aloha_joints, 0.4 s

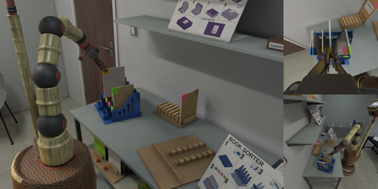R joints -60 8 19 86 -35 56 81, 459 492 324, 52 -3 -85, -6 -100 0, 6. Torso joints 122. Base. Camera -27 -1064 917, 40 81 -44, 90 -44 -1
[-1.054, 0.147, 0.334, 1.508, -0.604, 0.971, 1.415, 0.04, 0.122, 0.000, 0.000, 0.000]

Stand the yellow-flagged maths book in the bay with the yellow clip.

[-1.015, 0.186, 0.369, 1.503, -0.649, 0.888, 1.434, 0.00, 0.122, 0.000, 0.000, 0.000]
